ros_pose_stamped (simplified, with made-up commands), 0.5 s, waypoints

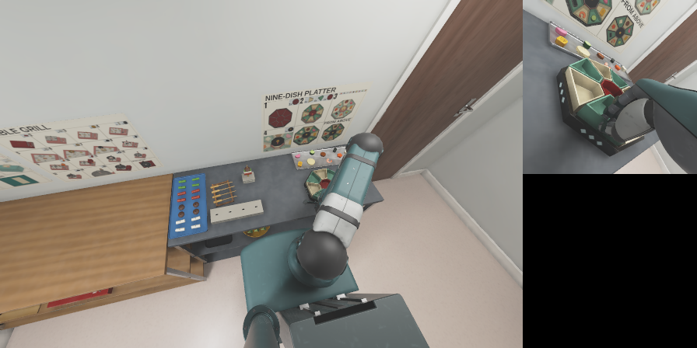R 387 -278 52, 17 -12 -98, 70 -69 20, 0, tips 16 40 123, 22 52 125, 5 53 125. Base. Camera 10 158 985, 55 -11 -83, -20 -98 0
pose: {position: {x: 0.3871, y: -0.2775, z: 0.0524}, orientation: {x: 0.916, y: 0.387, z: 0.054, w: 0.088}}
gripper: {position: 0.0000}
thumb: {thumb_x: 0.0159, thumb_y: 0.0404, thumb_z: 0.1233}
index: {index_x: 0.0218, index_y: 0.0521, index_z: 0.1252}
middle: {middle_x: 0.0055, middle_y: 0.0526, middle_z: 0.1250}
base: {forward: 0.0000, left: 0.0000, turn_left: 0.000}

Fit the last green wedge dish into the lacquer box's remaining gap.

pose: {position: {x: 0.3875, y: -0.2752, z: 0.0485}, orientation: {x: 0.917, y: 0.387, z: 0.056, w: 0.084}}
thumb: {thumb_x: 0.0182, thumb_y: 0.0661, thumb_z: 0.1104}
index: {index_x: 0.0193, index_y: 0.0344, index_z: 0.1167}
middle: {middle_x: 0.0049, middle_y: 0.0434, middle_z: 0.1200}
